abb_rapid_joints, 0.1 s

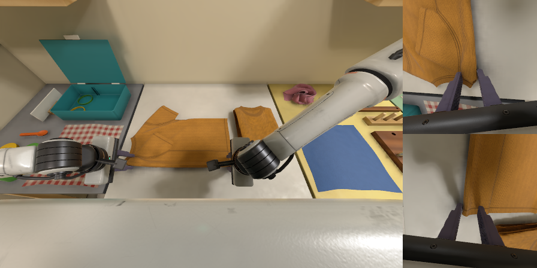R joints 103 21 -131 137 -129 67 37, 326 -111 828, 33 0 -94, 94 -1 33, 34. L joints 90 77 -123 143 -137 65 -12, 331 278 828, 33 -1 -94, -94 1 -33, 34. Torso joints 367. Base. Head 0 57. Camera 140 0 1322, 54 0 -84, 0 -100 0
T_ROB_R: MoveAbsJ [102.6,20.9,-131.3,137.1,-128.7,67.2,37.0], vmax, fine, tool0;
T_ROB_R: g_MoveTo 34.3;
T_ROB_L: MoveAbsJ [90.1,76.6,-123.1,142.9,-137.2,65.2,-12.0], vmax, fine, tool0;
T_ROB_L: g_MoveTo 33.7;
Set_torso [366.6];
Set_base [0.0,0.0,0.0];
Set_head [0.0,57.3];

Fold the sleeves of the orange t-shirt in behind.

T_ROB_R: MoveAbsJ [102.9,21.1,-131.1,137.1,-127.8,66.8,36.5], vmax, fine, tool0;
T_ROB_L: MoveAbsJ [90.5,76.6,-123.0,142.9,-136.0,65.5,-12.5], vmax, fine, tool0;
Set_base [-0.1,0.0,0.0];
